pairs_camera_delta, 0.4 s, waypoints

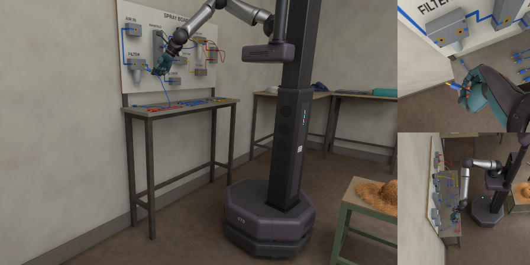R -243 -308 1240, -48 77 -41, -31 29 91, 0, tips 18 35 106, 20 52 108, 6 45 64, -10 43 57, -21 41 52. Base. Camera 996, 2 -97 -25

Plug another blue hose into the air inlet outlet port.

position x=-3 y=-83 z=-19 rotation rx=-14.8 ry=+15.4 rz=+1.5 thumb thumb_x=+0 thumb_y=+5 thumb_z=-2 index index_x=+1 index_y=-6 index_z=-3 middle middle_x=+0 middle_y=+0 middle_z=-1 ring ring_x=+0 ring_y=+0 ring_z=-1 little little_x=+0 little_y=+1 little_z=-1 | base forward=+0 left=+0 turn_left=+0.0
